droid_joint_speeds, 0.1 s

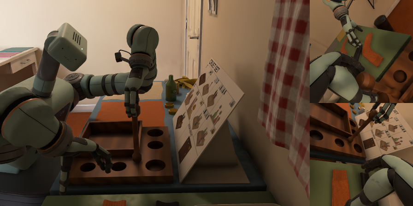R joints 121 124 -71 114 161 -91 -5, 454 -360 140, 0 0 -100, 57 82 0, 81, tips 13 -10 103, 18 89 104, 3 90 105. L joints 121 21 -32 77 129 -118 35, 506 -124 197, 0 0 -100, 0 100 0, 50, tips 13 -8 105, 18 -71 105, 3 -71 105. Torso joints 45. Base. Camera 671 -783 482, -15 92 -37, 99 15 -2

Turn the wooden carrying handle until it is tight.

[-0.01, 0.00, -0.02, 0.00, -0.01, 0.02, -0.02, 0.00, 0.000, 0.000, 0.000, 0.000, 0.000, 0.000, 0.000, 0.000, 0.000, 0.18, 0.25, -0.42, 0.49, -0.59, 0.19, 1.54, 0.37, 0.000, 0.000, 0.000, 0.000, 0.000, 0.000, 0.000, 0.000, 0.000, 0.003, 0.000, 0.000, 0.00]
